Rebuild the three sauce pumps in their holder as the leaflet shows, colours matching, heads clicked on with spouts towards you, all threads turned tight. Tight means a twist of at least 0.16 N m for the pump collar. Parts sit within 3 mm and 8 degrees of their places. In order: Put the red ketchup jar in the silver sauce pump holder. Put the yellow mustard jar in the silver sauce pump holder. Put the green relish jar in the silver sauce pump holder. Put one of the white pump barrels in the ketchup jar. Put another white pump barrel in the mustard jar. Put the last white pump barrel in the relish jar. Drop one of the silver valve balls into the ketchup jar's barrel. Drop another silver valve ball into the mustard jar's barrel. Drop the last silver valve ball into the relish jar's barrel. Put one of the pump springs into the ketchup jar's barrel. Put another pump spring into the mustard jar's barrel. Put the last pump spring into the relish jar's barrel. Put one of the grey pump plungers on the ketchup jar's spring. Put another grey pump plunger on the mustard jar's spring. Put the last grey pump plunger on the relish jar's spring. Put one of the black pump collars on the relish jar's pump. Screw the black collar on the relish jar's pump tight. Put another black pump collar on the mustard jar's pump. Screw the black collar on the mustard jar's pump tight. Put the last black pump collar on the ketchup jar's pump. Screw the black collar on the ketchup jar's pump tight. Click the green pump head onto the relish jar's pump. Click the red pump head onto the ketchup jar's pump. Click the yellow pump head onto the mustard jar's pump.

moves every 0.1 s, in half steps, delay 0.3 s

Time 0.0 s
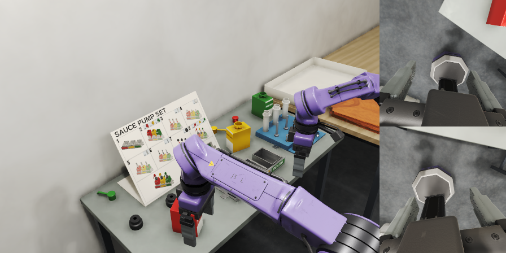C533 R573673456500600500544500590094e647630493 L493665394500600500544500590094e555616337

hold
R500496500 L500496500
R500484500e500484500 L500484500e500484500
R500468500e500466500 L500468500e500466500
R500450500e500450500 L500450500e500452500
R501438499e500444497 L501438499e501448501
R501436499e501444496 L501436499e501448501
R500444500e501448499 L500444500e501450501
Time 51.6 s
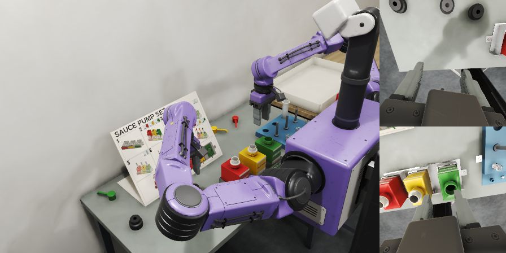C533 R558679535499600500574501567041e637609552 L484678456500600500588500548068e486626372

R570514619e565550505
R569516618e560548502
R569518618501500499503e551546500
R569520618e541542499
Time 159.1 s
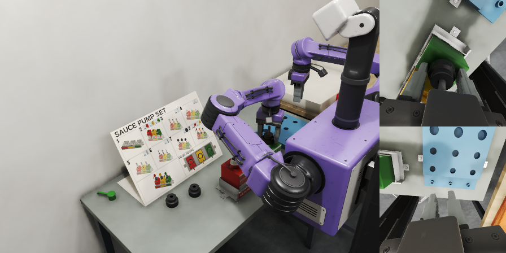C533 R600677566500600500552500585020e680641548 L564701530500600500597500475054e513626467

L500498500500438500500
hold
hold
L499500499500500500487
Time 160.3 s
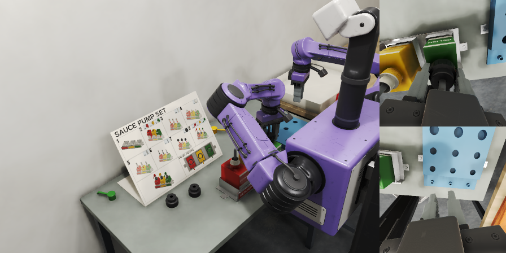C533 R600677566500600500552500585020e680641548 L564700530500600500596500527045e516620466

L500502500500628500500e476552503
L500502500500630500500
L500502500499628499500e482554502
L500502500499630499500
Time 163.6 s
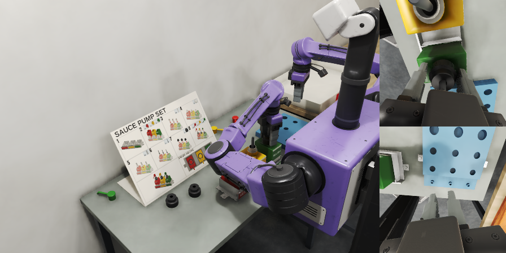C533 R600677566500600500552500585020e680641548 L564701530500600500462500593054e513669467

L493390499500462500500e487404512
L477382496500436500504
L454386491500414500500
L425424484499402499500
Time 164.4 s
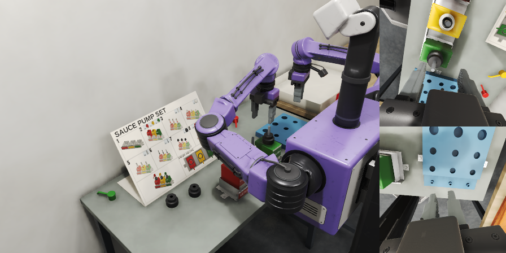C533 R600677566500600500552500585020e680641548 L555675528500600500418500558058e506644466

L393566455500396500500e432516420
L396566448500396500500e439514418
L399566442499396501500e444516415
L402566436500398500500
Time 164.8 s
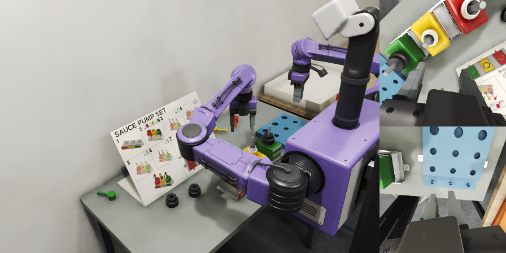C533 R600677566500600500552500585020e680641548 L534684523500600500400500497062e492643454

L404568430500398500500
L405566429500396500504e461512403
L410566427497396500500e471514410
L410570430497396500500e476516409
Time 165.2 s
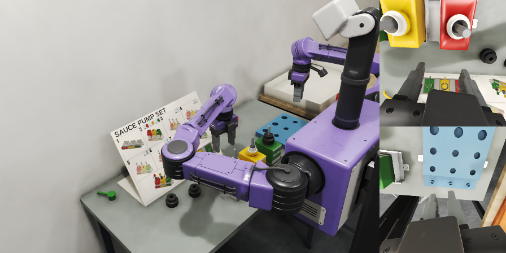C533 R600677566500600500552500585020e680641548 L514697511500600501427500431062e479646434

L408574434499398501500e484516419
L418568445500406500500e489514428
L433556458500424500500e494514447
L453540474500448500500e498512472
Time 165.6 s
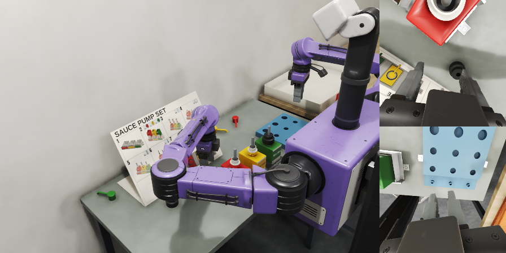C533 R600677566500600500552500585020e680641548 L500708500500600500476500403066e475648421

L475522489499474501500
hold
hold
L501498499500500500500
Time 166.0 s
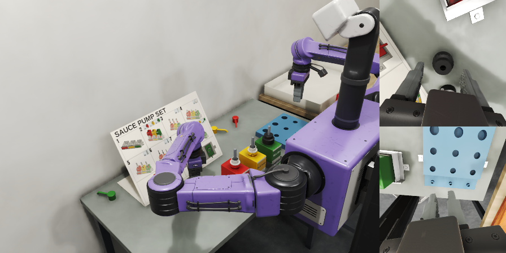C533 R600677566500600500552500585020e680641548 L488717493500600500520500402066e474651411

hold
hold
L500518500
L503538500
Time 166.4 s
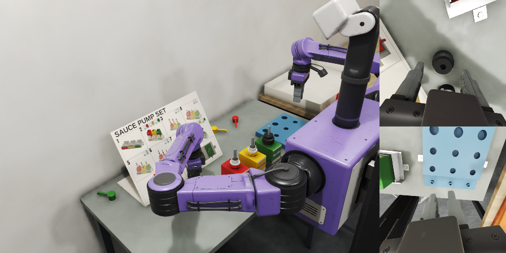C533 R600677566500600500552500585020e680641548 L488718492500600500522500402066e474651410

L503552500
L501550499
L501540499
L501528499
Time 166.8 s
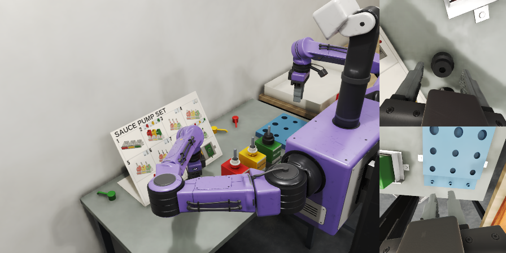C533 R600677566500600500552500585020e680641548 L488722492500600500521500402066e474652411

L500516500
L500508500500500500474e501514499
Le500506500
hold
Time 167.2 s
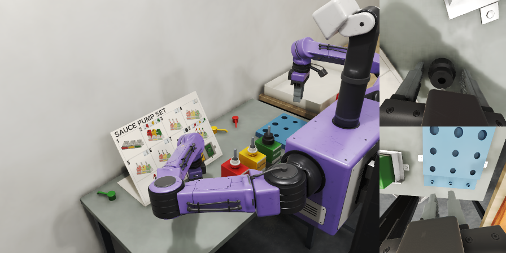C533 R600677566500600500552500585020e680641548 L488729492500600500522500402066e474655412

L500500500
L500496500
L501472501500492500493
L501442501500476500500
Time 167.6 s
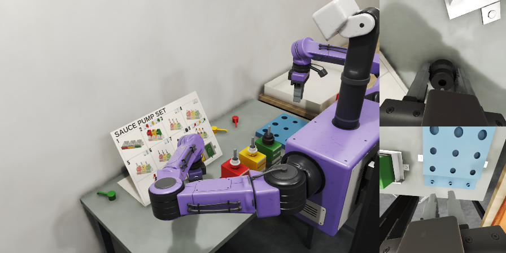C533 R600677566500600500552500585020e680641548 L488729492500600499522499402045e474656412

L507408504500444500504e495452493
L514386505500412500500e499440499
L525376509500392500500e502428507
L535376512500384500500e507418517
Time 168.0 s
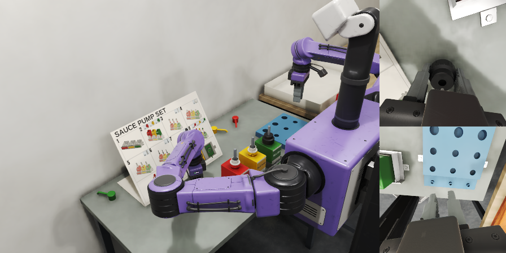C533 R600677566500600500552500585020e680641548 L489721493500600500535500406045e474651411

L551384518499384499500e511416526
L564390522499384499500e519410536
L577400528499382499500e525412544
L587412532500382500500
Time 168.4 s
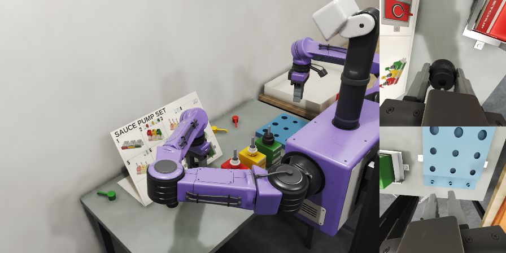C533 R600677566500600500552500585020e680641548 L493702494500600500582501442045e474642412

L598428537500382500500
L607444539500382500500e554410562
L616466542501382499500e563420567
L620486543501382499500e571428571
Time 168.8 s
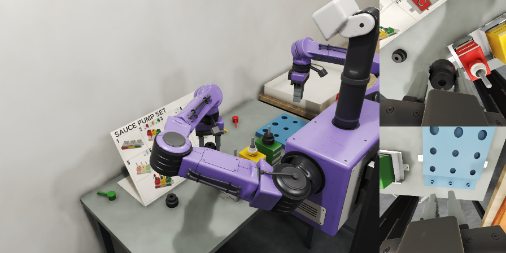C533 R600677566500600500552500585020e680641548 L507685499499600500599501510045e478626419

L620500546501384499500e582432573
L617506543501388499500e589440571
L598508537501404499500e583454558
L577506528501426499500e565468542
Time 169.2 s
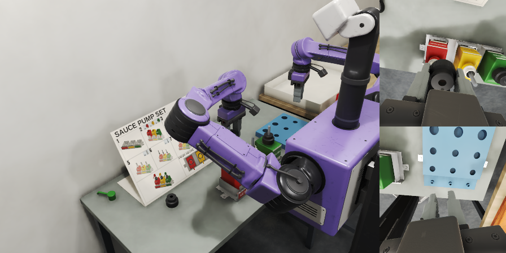C533 R600677566500600500552500585020e680641548 L530679508499600499560501580045e493607434

L543504517501456499500
L519502506
hold
hold
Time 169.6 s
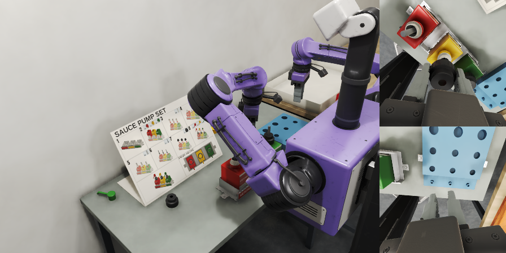C533 R600677566500600500552500585020e680641548 L544680513500600499518501598045e504601442

hold
L500506500
L501514499
L501530499
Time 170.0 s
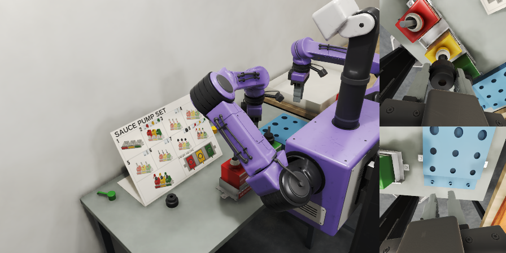C533 R600677566500600500552500585020e680641548 L545680513500600500513500599045e506600443

L501542499
L500546500e495518514
L500542500e494518513
L500538500e495516512
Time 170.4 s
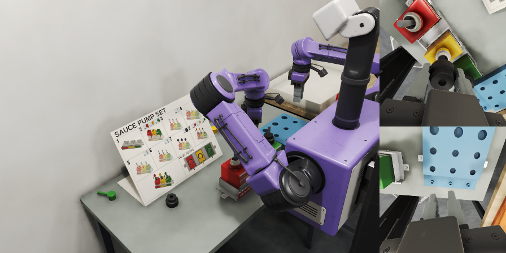C533 R600677566500600500552500585020e680641548 L546685513500600500513500599045e506601445

L499534499e496512510
L499534499e498512511
L500532500e498512511
L500528500e499512510
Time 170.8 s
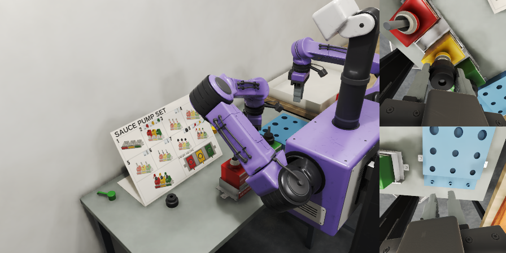C533 R600677566500600500552500585020e680641548 L546692513500600500513500599045e505604447

L500524500e499510507
L500516500e499506504
hold
hold
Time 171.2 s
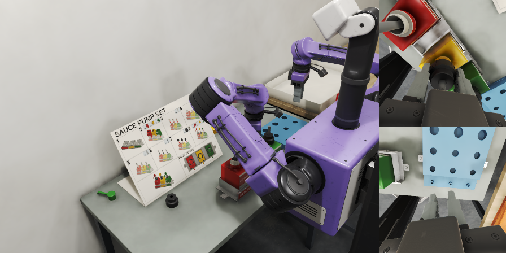C533 R600677566500600500552500585020e680641548 L546697513500600500513500599045e505606449

hold
L500502500
L500504500500506500500
L499506499500544500500
L499504499500586500500e469538502
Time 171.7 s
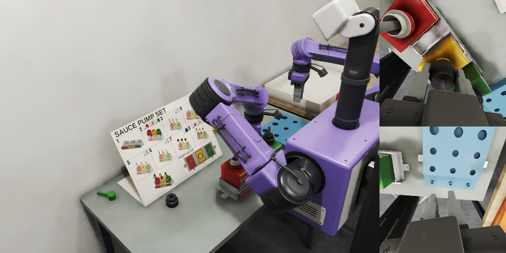C533 R600677566500600500552500585020e680641548 L546698513500600500514500599045e505607449

L500502497500618500500
L501502499500628500500e458558502
L500502500500630500500
L500502500500630500500e465560503
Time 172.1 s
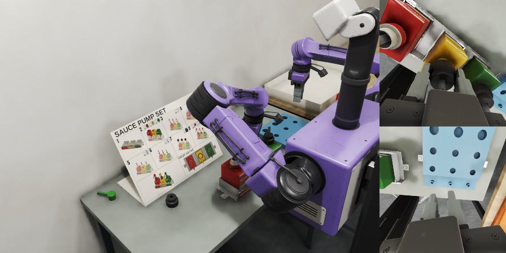C533 R600677566500600500552500585020e680641548 L545699513500600500553500585045e501612450

L500502500500630500500
L500502500500630500500e473560503
L501502499500630500500
L501502499500630500500e479560503
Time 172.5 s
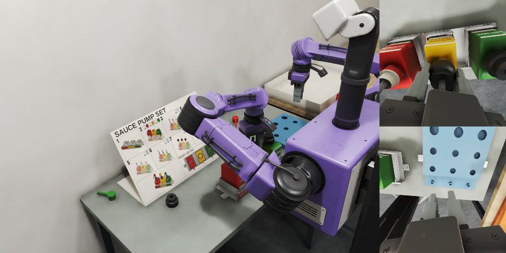C533 R600677566500600500552500585020e680641548 L545699513500600500598500521045e495621450

L501502499500630500500
L500502500500630500500e486560504
L500502500500630500500
L500502500500630500500e492560503
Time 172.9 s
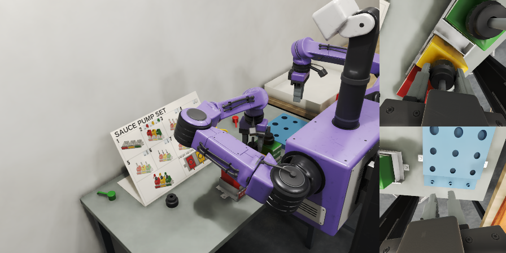C533 R600677566500600500552500585020e680641548 L545699513500600500588500453045e492628450

L500502500500630500500
L500502500500630500500e493556499
L500502500500630500500
L501502499500630500500e500554503
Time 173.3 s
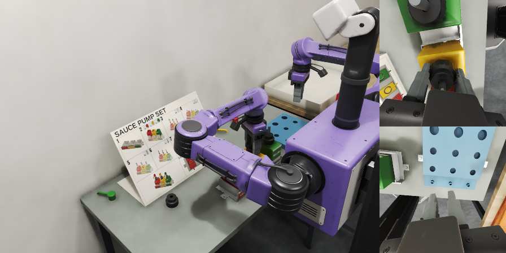C533 R600677566500600500552500585020e680641548 L545699513500600500527500404045e490638451

L501502499500630500500
L501502499500630500500e503558500
L501502499499630499500
L501502499499630499500e507560498
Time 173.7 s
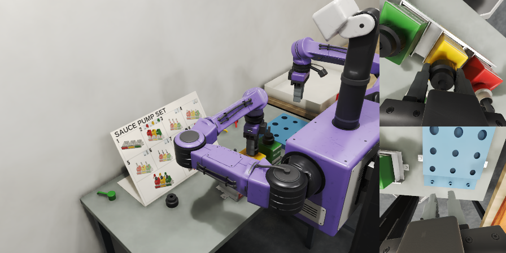C533 R600677566500600500552500585020e680642548 L545699513499600500441500419045e489650451

L501502499500630500500
L500502500500628500500e513556501
L500502500500612500500
L500502500499592499500
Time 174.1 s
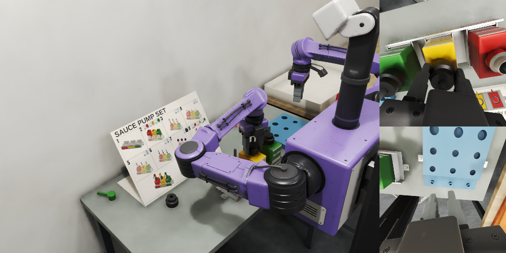C533 R600677566500600500552500585020e680641548 L545699513500600500401500486045e491659451

L501502499500556500500
L500502497500528500500
hold
hold
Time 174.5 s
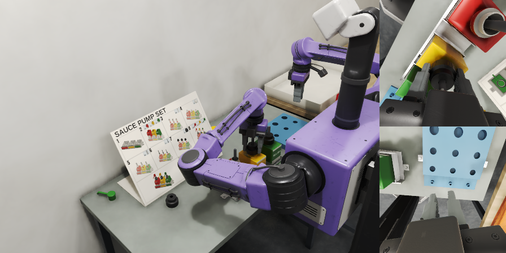C533 R600677566500600500552500585020e680641548 L545699513500600500410500543045e492665452

hold
L501502499500498500510
L501502499500498500509
hold
hold
